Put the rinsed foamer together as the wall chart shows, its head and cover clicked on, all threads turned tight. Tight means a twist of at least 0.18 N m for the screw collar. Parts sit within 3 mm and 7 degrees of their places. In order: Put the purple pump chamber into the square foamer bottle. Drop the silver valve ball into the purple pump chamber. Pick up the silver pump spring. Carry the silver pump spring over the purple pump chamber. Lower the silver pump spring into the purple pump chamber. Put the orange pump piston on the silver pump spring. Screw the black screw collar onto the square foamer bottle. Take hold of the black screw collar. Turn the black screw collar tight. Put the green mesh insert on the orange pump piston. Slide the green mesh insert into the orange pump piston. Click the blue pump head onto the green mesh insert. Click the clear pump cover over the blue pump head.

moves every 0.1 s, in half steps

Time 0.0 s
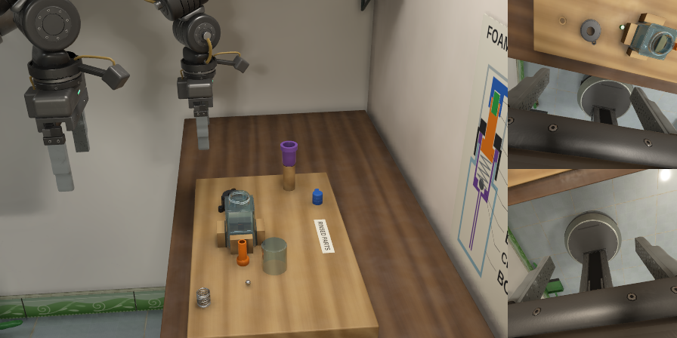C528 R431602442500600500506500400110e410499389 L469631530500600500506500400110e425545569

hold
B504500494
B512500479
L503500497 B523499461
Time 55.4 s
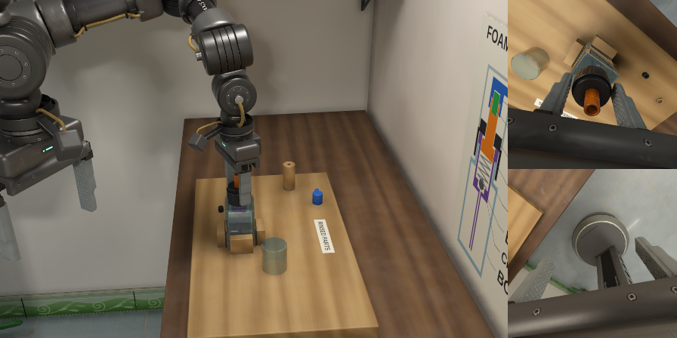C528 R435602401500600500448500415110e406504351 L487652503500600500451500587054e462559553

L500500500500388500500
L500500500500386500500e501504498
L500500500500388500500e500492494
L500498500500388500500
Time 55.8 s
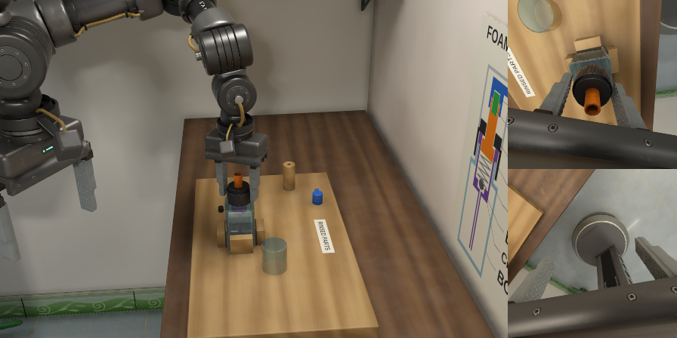C528 R435602401500600500448500415110e406504351 L487652503500600500407500537054e462559553

L498500501500410500500
L500500500500452500500
L500500500500484500500
hold
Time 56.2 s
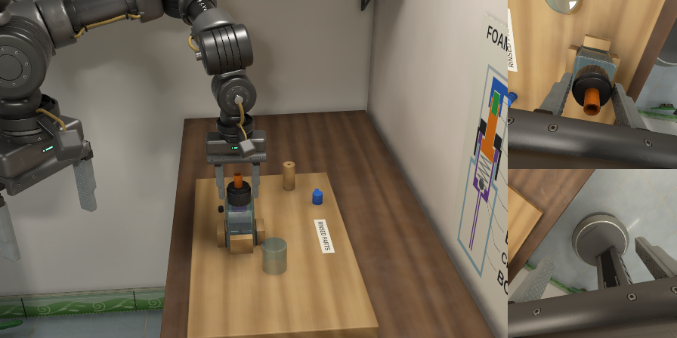C528 R435602401500600500448500415110e406504351 L487652503500600500400500497054e462560554

hold
L500500500500502500486
hold
hold
hold
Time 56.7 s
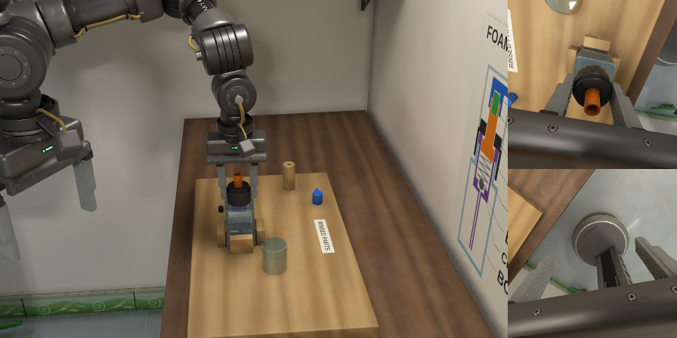C528 R435602401500600500448500415110e406504351 L487652503500600500400500498047e462560554

L500500500500506500500
L500500500500542500500e500490494
L500500500500582500500
L498500501500606500500
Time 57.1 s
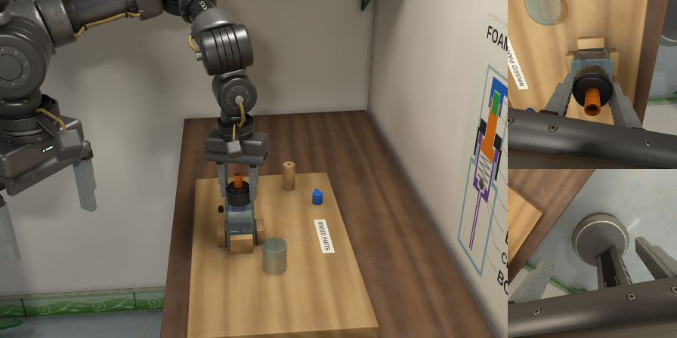C528 R435602401500600500448500415110e406504351 L487652503500600500405500533047e462559553

L498500501500612500500e498482494
L498500501500614500500
L498500501500612500500
L498500501500612500500
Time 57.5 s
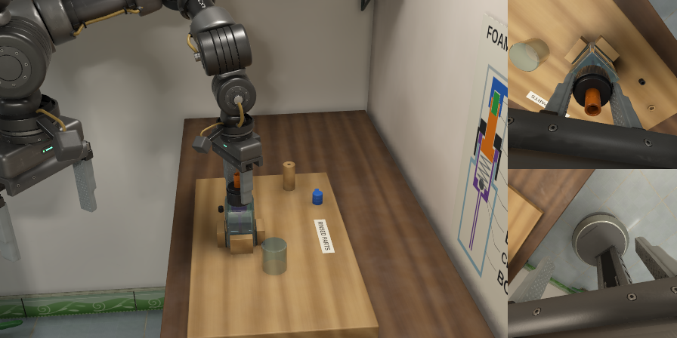C528 R435602401500600500448500415110e406504351 L487652503500600500455501589047e462556552

L498500501501612502500e499482490
L498500501501612502500
L498500501502612499500
L498500501500612500500
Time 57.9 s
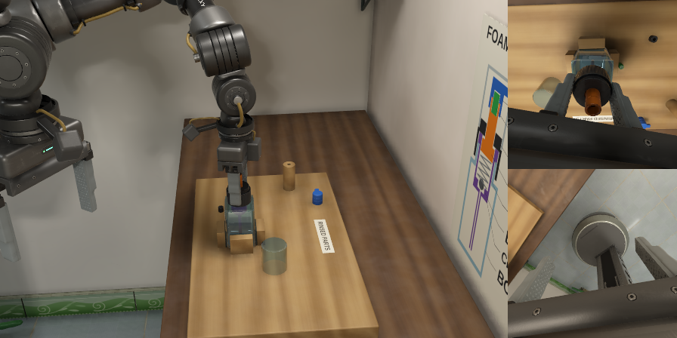C528 R435602401500600500448500415110e406504351 L487652503501600500529500596047e461553550

L498500501501612502500e501496496
L500500500501612502500
L498500501500612500500
L498500501500614500500e500500500
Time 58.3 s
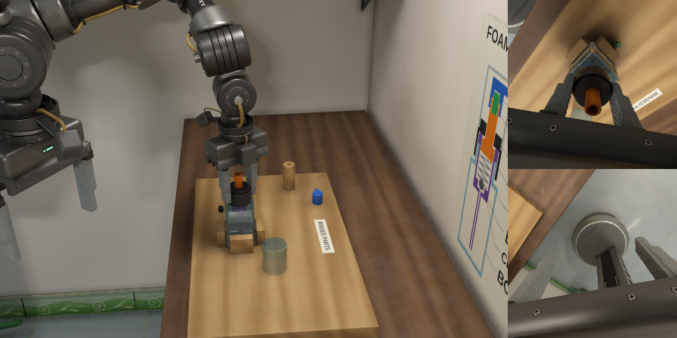C528 R435602401500600500448500415110e406504351 L487652503500600500583500556047e461551550

L498500501500612500500
L500500500501612502500
L500500500501610502500e501498496
L498500501500590500500e501510504
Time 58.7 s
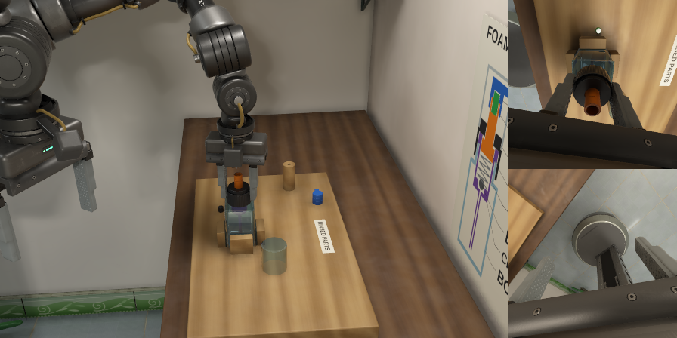C528 R435602401500600500448500415110e406504351 L487652503500600500597500476047e461551549

L498500501500570500500
L498500501500560500500
L498500501500558500504
L498500499500542500500
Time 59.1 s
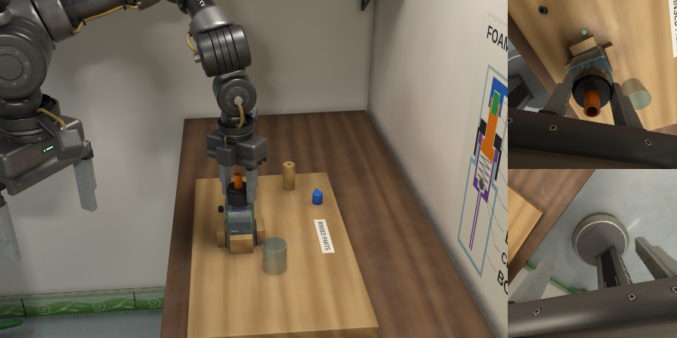C528 R435602401500600500448500415110e406504351 L487652503500600500581500442048e461551550

hold
hold
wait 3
L498500501500502500510
hold
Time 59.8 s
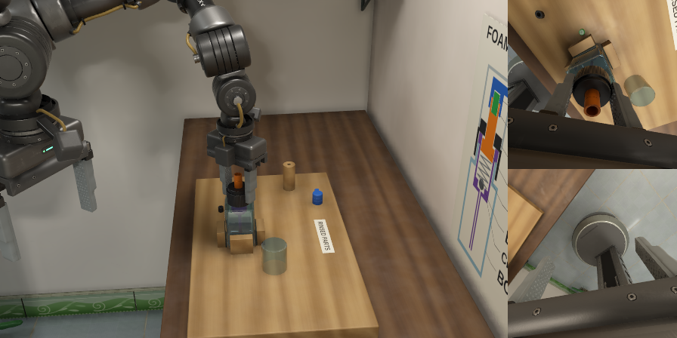C528 R435602401500600500448500415110e406504351 L487652503500600500579500439047e461551550

hold
hold
L502486499
L502462499
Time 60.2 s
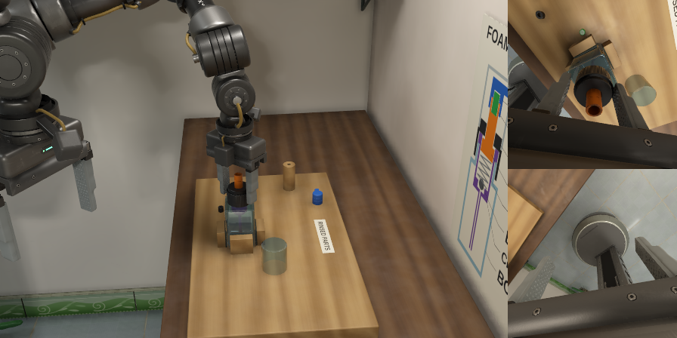C528 R435602401500600500448500415110e406504351 L487652503500600500578500438057e461551550

L500444500500498500500
L498446501500494500500
L499456504502484499500
L502466508502470499500
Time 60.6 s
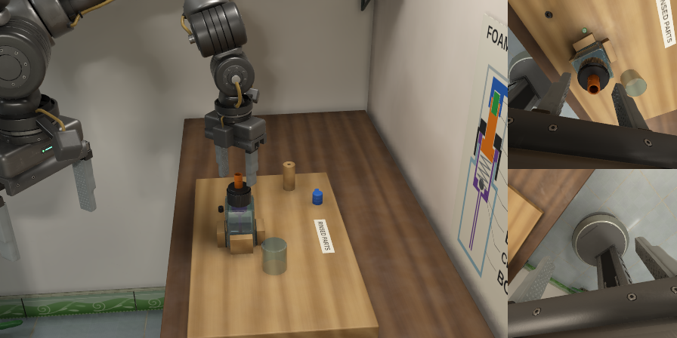C528 R435602401500600500448500415110e406504351 L487641503500600500581500442057e458545551

L503474512502454499461
L503480516502438499500
L502482520504422499500
L501486525504410499500
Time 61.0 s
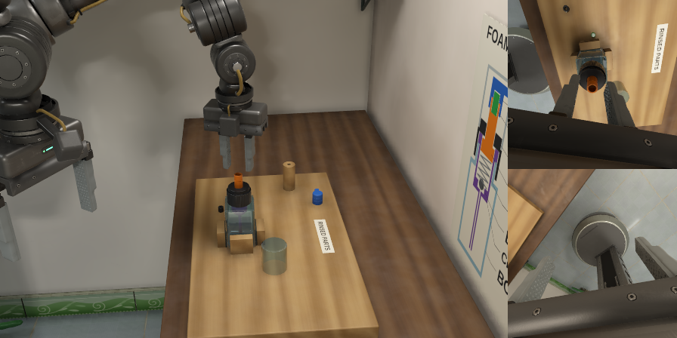C528 R435602401500600500448500415110e406504351 L487637506501600502597500478027e457543553

L502494529504404501500
L502502529504400501500
L502508527505400503500
L501512525505400503500e502516508
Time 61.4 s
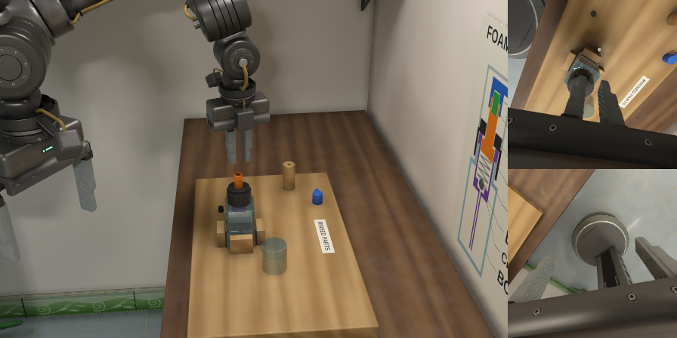C528 R435602401500600500448500415110e406504351 L488637512498600504590500544018e457546556

L500516521505402503500e499504504
L499518519503404503500e499504504
L499520517503402503500e499512511
L500522515503402503500
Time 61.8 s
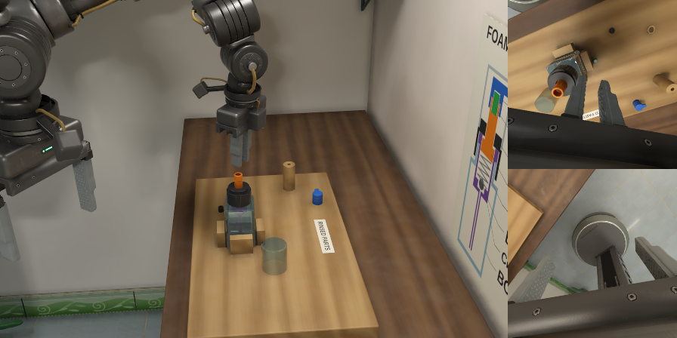C528 R435602401500600500448500415110e406504351 L488640516492600503543500590018e457548557

L499524511501402504500
L500524508501402504500
L500526506499402504500
L499526504499402504500
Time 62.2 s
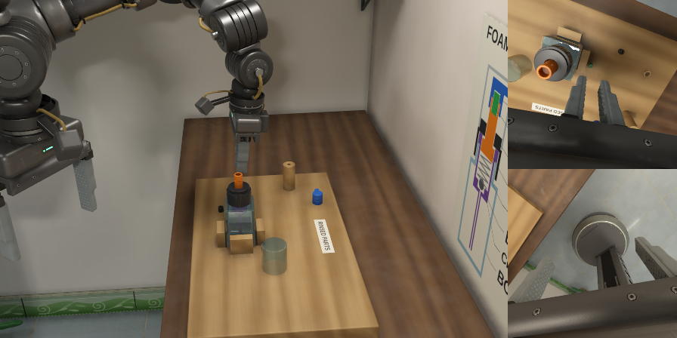C528 R435602401500600500448500415110e406504351 L488645517489599498478500597018e457555562

L499526504499402502500e491532532
L501526504499402502500e489530532
L502526501497402503500e485532536
L502528501496404501500e483534536
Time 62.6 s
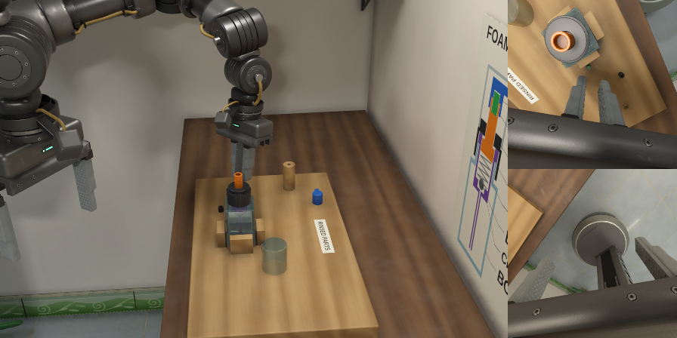C528 R435602401500600500448500415110e406504351 L488650518491599489421500562018e455562568

L502528501496408501500
L502526501496418501500
L502524501496434501500
L502522499498450501500
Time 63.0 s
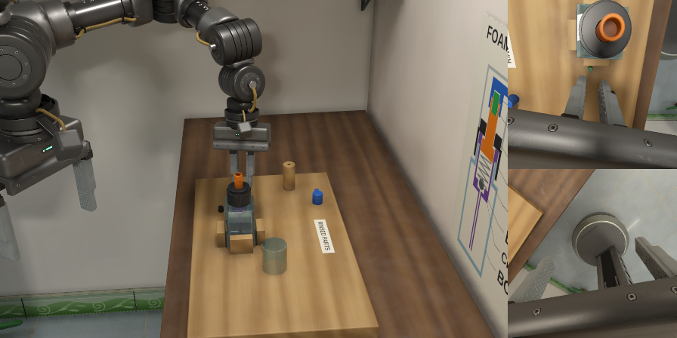C528 R435602401500600500448500415110e406504351 L489656518498599484401500510018e452568574

L502526499498466501500
L500536500500482500500
L500546500500492500500
L500550500
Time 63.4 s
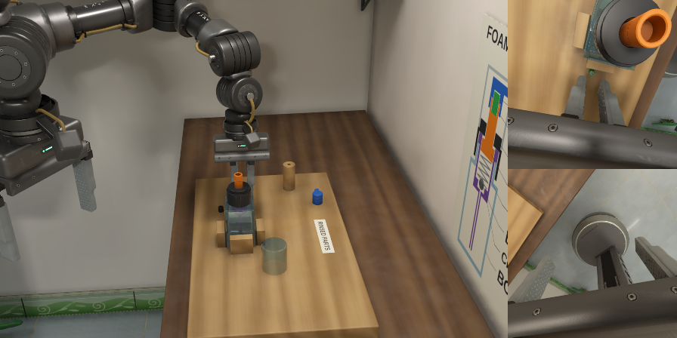C528 R435602401500600500448500415110e406504351 L489661518501599483400500494018e452573574

L500540500
L500520500
hold
hold
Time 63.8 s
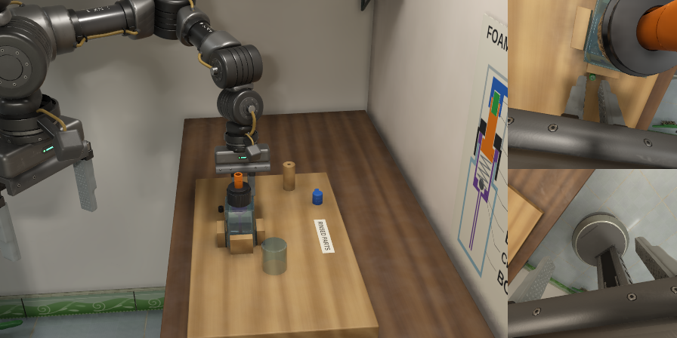C528 R435602401500600500448500415110e406504351 L489668518501599483400500494018e453577574

hold
L500500500
hold
L500502500
L500516500
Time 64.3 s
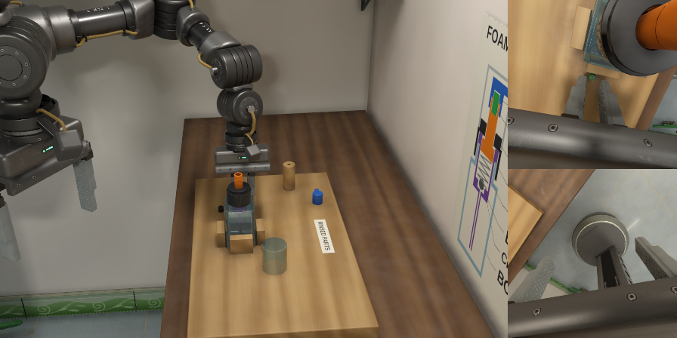C528 R435602401500600500448500415110e406504351 L489668518501599483400500494018e453577574

L499532498
L498540499e504514493
L500536500e505516494
Re500498500 L501520502e499510498
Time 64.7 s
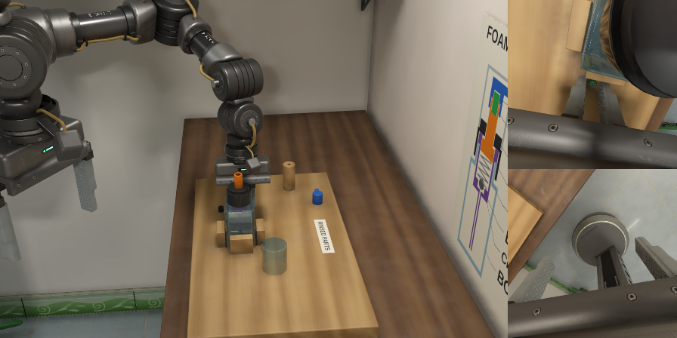C528 R435602401500600500448500415110e405504351 L489675518501599483400499494018e453580573

Le500506500
hold
L498502499500500500490
hold
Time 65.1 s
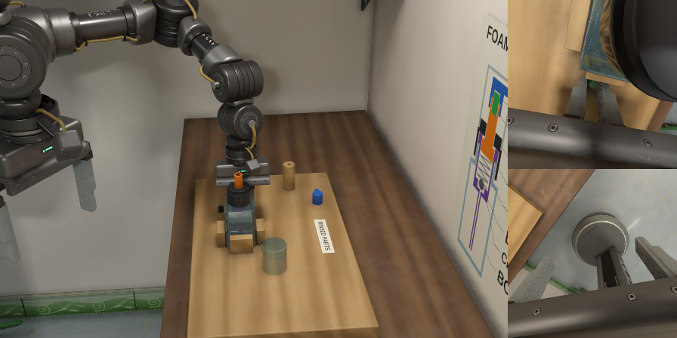C528 R435602401500600500448500415110e406504351 L489676518501599483400500494016e453580573

hold
L500500500
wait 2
L500476500500498500500
L500448500500494500500
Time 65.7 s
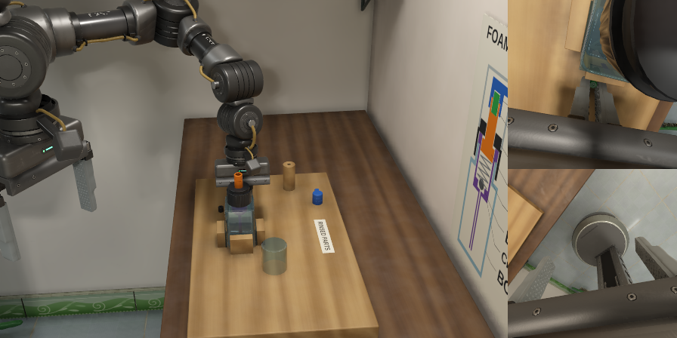C528 R435602401500600500448500415110e406504351 L489674518501599483400500493009e453580573

L501416498500488500500
L501396496500484500500
L500384494500482500500e488434510
L497382490500482500500e489434505
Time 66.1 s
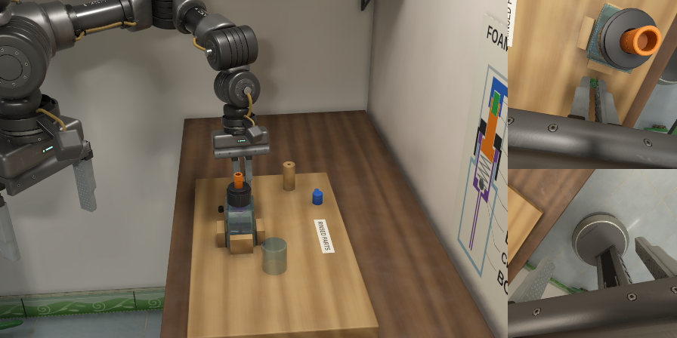C528 R435602401500600500448500415110e406504351 L489658518503598483401500485009e451570575

L497384484500480500500e491424496
L497388474500480500500e494418485
L493416456501482502500e504428470
L490446436501482502500e514442456
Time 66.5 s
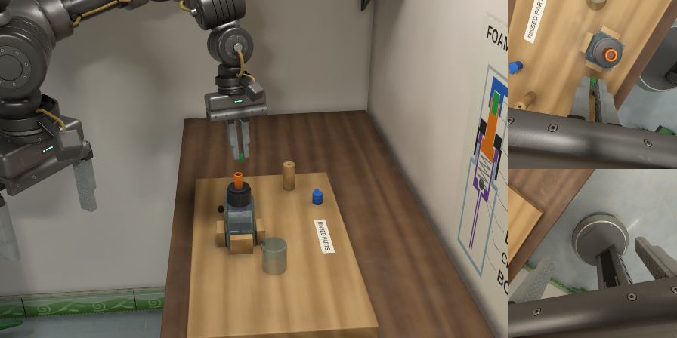C528 R435602401500600500448500415110e406504351 L488634513506598483404500471009e450555573

L491490440501486502500e519472459
L495520460500490500500e517500474
L497526482e511512488
hold
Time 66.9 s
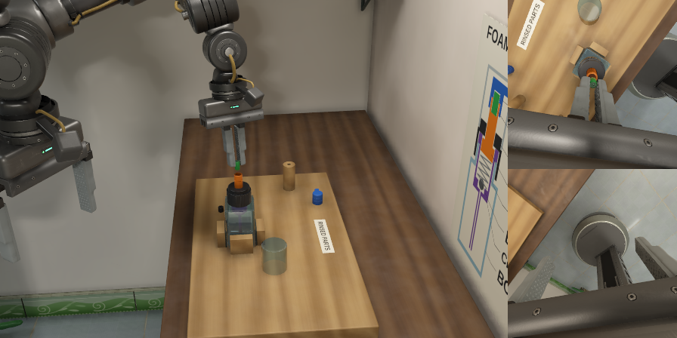C528 R435602401500600500448500415110e406504351 L487635504506599484407500463009e453552567

L500502500
hold
hold
hold
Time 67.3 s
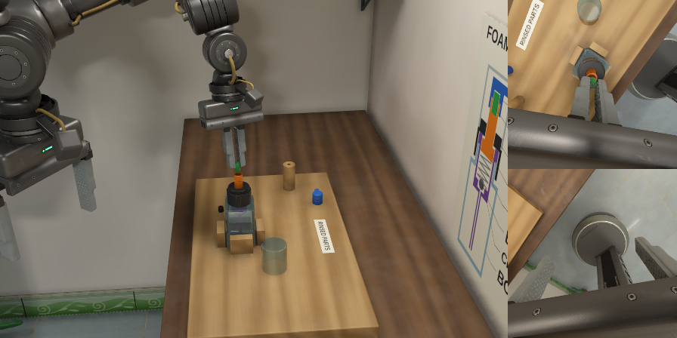C528 R435602401500600500448500415110e406504351 L487635504506599484407500463009e453553567

hold
hold
hold
L500504500
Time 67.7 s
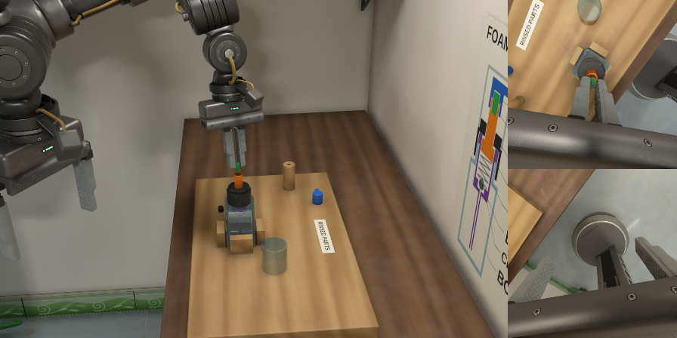C528 R435602401500600500448500415110e406504351 L487635504506598484407500463009e453553567

L500506500
L501508502500504500500
L501508502500510500500
L500506500500518500500
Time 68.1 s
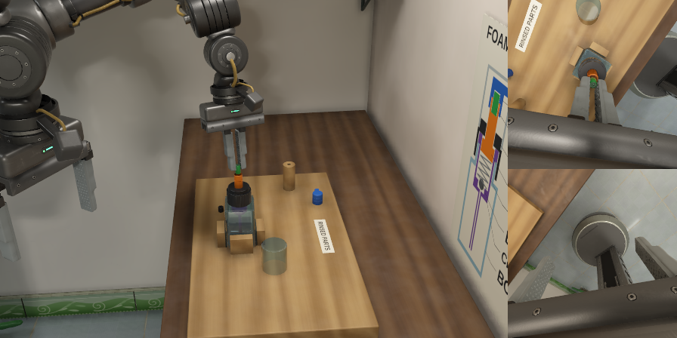C528 R435602401500600500448500415110e406504351 L487637504506598484405500467009e454554567

L500504500500524500500
L500504500500526500500
L500504500500526500500
L500502500500526500500
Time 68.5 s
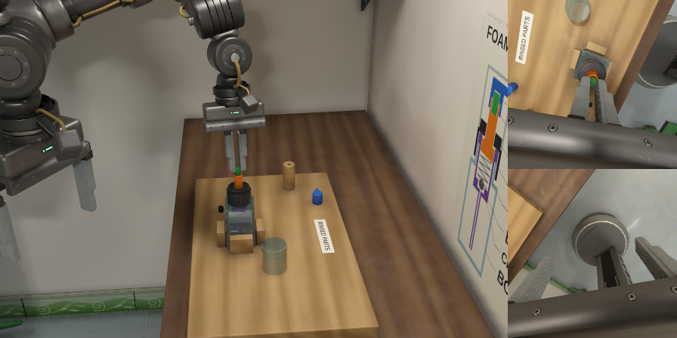C528 R435602401500600500448500415110e406504351 L487637504503598483401500485009e454554567

L500502500500524500500
hold
L501502502500506500500
hold
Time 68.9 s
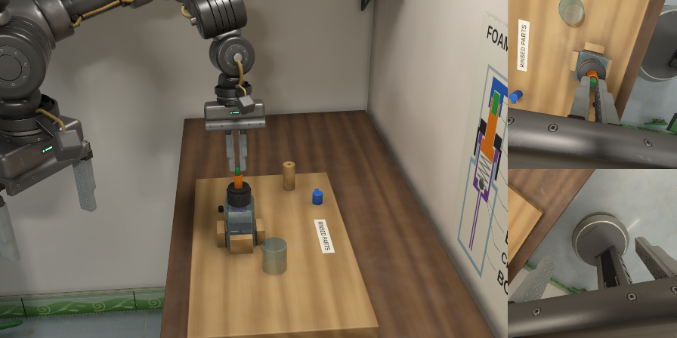C528 R435602401500600500448500415110e406504351 L487637504501598482400500494009e454554566

hold
hold
L500502500500500500508
hold
hold
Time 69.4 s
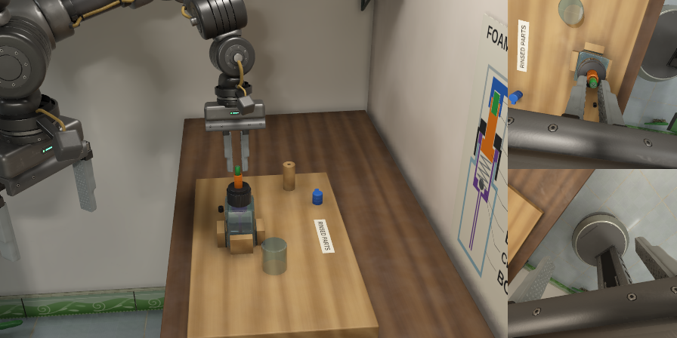C528 R435602401500600500448500415110e406504351 L487638504501598482400500494017e454554566

hold
L499496498506498500500
L499488496515500502500
L501482496523500501500
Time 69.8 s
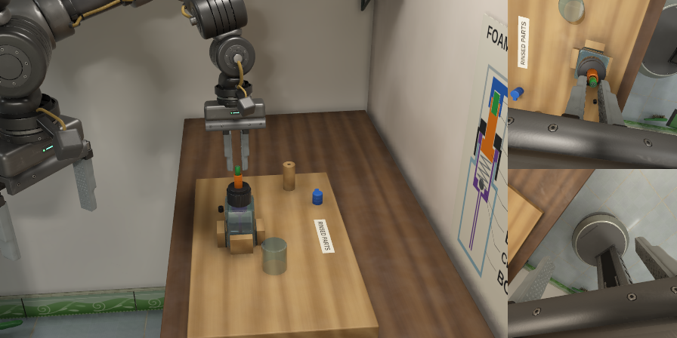C528 R435602402500600500448500415110e406504351 L487636504500599488400500494017e455553563

L500482494525500501500e518456434
L501486496521500500500e511458445
hold
L499498502
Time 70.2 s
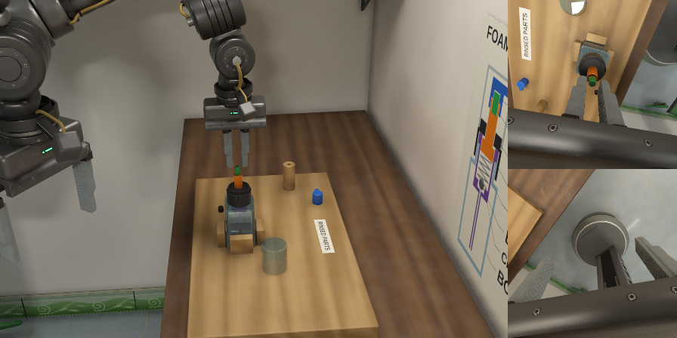C528 R435602401500600500448500415110e406504351 L487634503500600500400500494017e458546554

hold
L501500502500500500483
hold
hold
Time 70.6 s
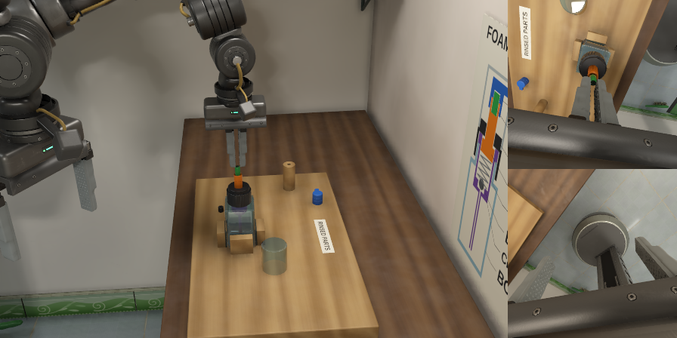C528 R435602401500600500448500415110e406504351 L487634503500600500400500494000e458546553

hold
hold
hold
L500504500
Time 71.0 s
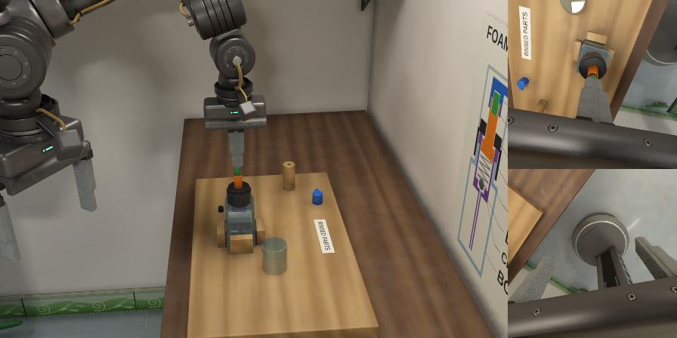C528 R435602401500600500448500415110e406504351 L487634503500600500400500494000e458546553

L499514498
L498522499
L498526501
L499532502
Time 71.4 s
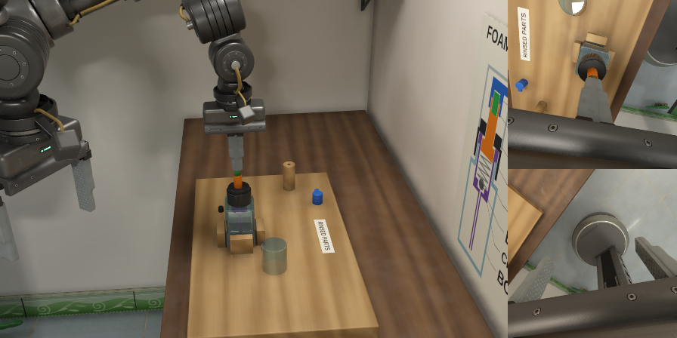C528 R434602401500600500448500415110e406504351 L487636503501600500400501494000e458547553

L501538502
L501540504
hold
L499530502
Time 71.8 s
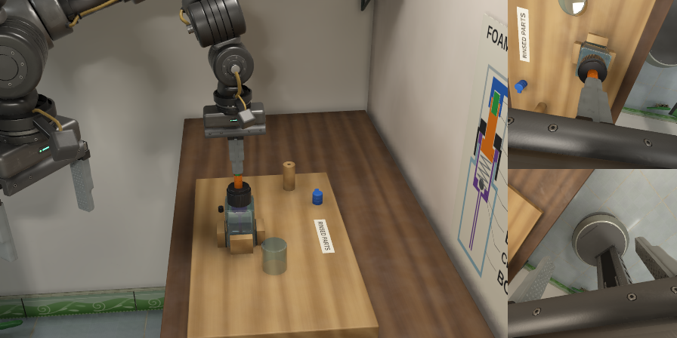C528 R434602401500600500448500415110e406504351 L487638503502600500400502494000e459549554

hold
hold
L499514502
L501498502501500504538
L514488513
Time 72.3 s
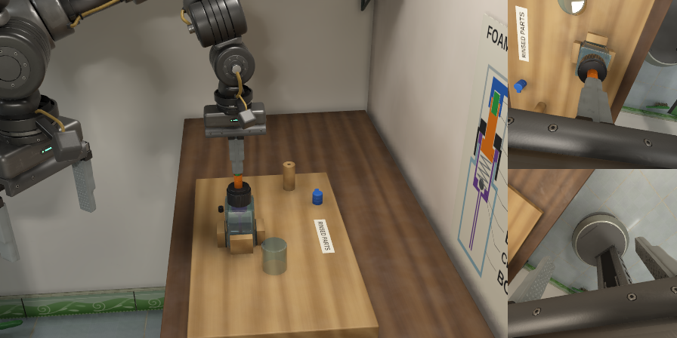C528 R435602401500600500448500415110e406504351 L487638503500600500400500494000e459548553

L530484525
L553496545
L569516559500502500500
L583536569e508522500
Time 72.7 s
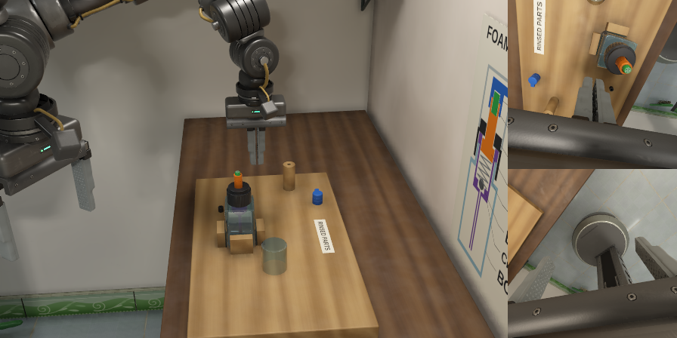C528 R434602401500600500448500415110e405504351 L498638512500600500400500494010e459549554

L587546568
L587552568499502498500
L582554566
L577558565501502498500
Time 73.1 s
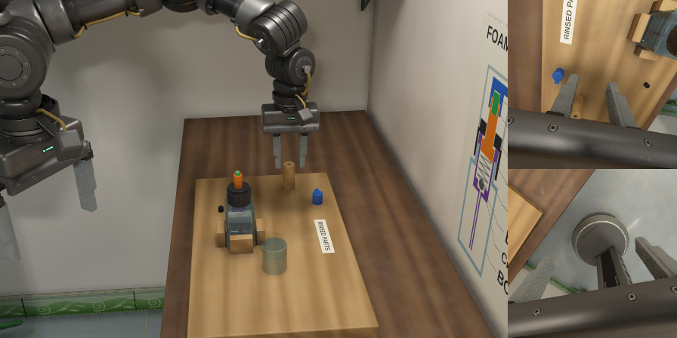C528 R435602401500600500448500415110e406504351 L515648525500600499400500495038e462556552

L576566561502502499500
L570574554e531588443
L562580547499502498500e526600438
L541574532
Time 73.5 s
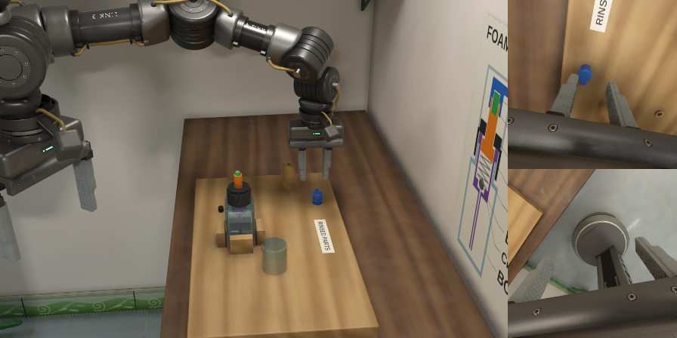C528 R435602401500600500448500415110e406503351 L527661535499600500400499496038e468572541

L522556517501502498500
L508532506
hold
hold
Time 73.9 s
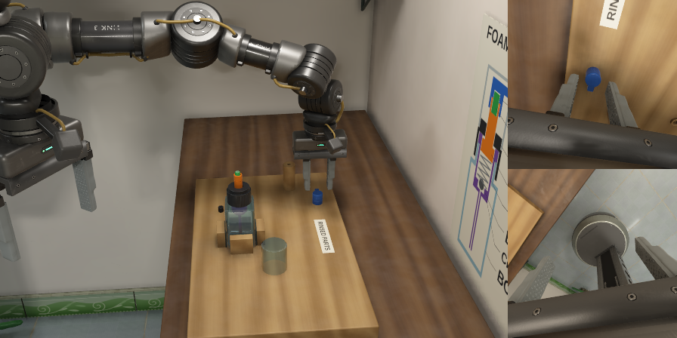C528 R435602401500600500448500415110e406503351 L530668538500600500400500497038e469580535

hold
hold
L498514501
L498530499
L498538499
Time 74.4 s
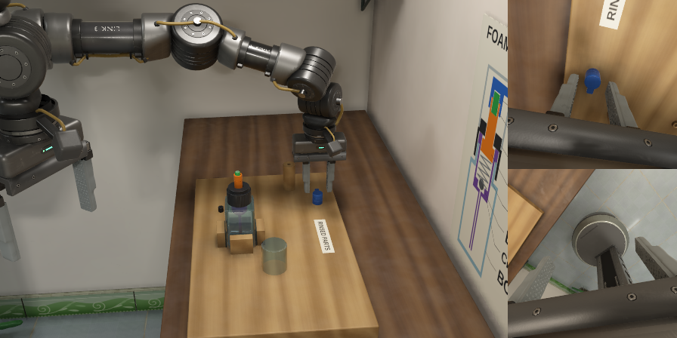C528 R435602401500600500448500415110e406503351 L529671537500600500400500497038e469582535

L499534498
L500520500
hold
hold
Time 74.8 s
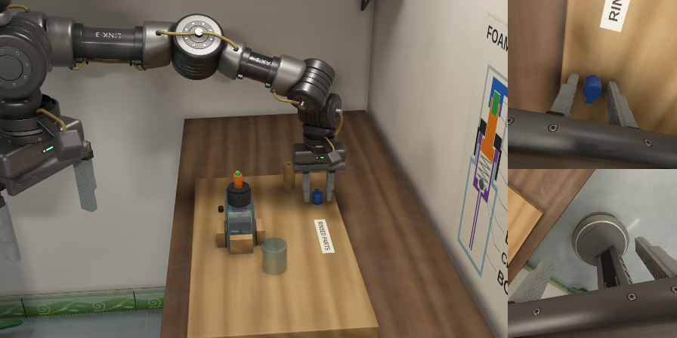C528 R435602401500600500448500415110e406503351 L529676537500600500400500497038e469586534

L500498500500500500472
hold
hold
hold
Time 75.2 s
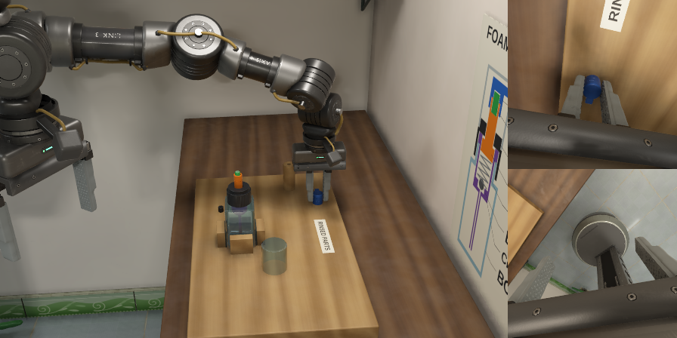C528 R435602401500600500448500415110e406503351 L529675537500600500400500497022e469586534

hold
hold
L498486501500508500500
L495472497500520500500
L490454493500542500500e497456532
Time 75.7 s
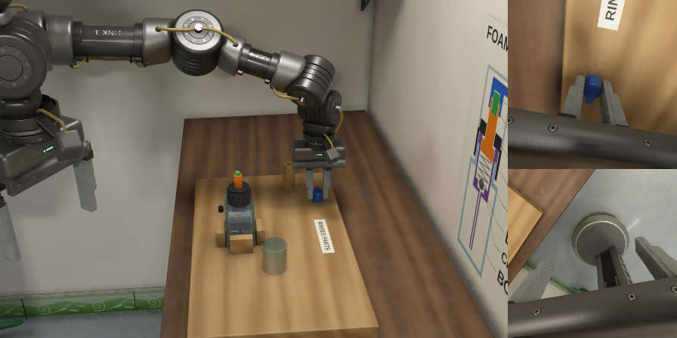C528 R435602401500600500448500415110e406503351 L529673537500600500400500503022e469583536

L482444487500560500500e493452540
L473436481500578500500
L467434472499594502500
L461440468499600502500
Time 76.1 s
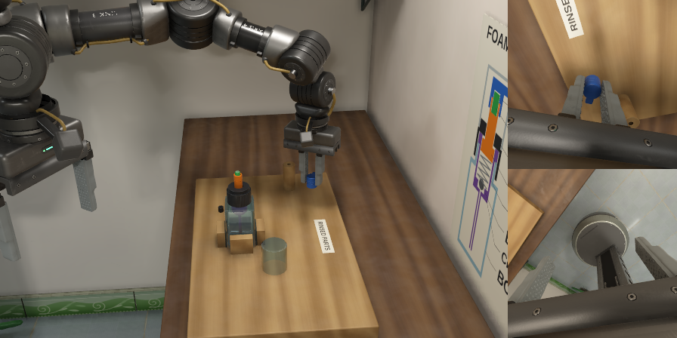C528 R435602401500600500448500415110e406503351 L525661533500600500414500551022e467571544

L458442464500602500500e482436532
L454444464500602500500e480440531
L451446462500602500500
L451450462501602502500
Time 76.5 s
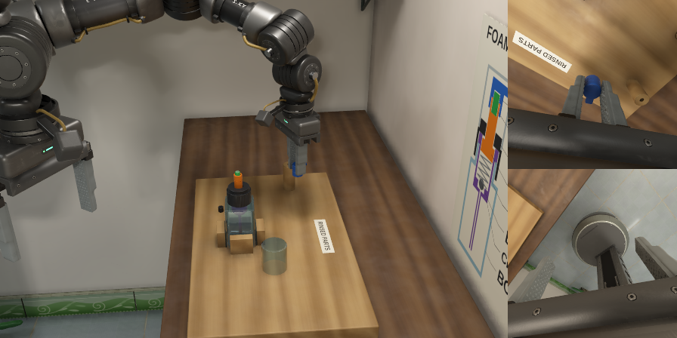C528 R435602401500600500448500415110e405504351 L516650526501600500467500594022e463558550

L450454458501602502500e484458515
L450456458501602502500
L448456457498602501500
L446460458499602502500
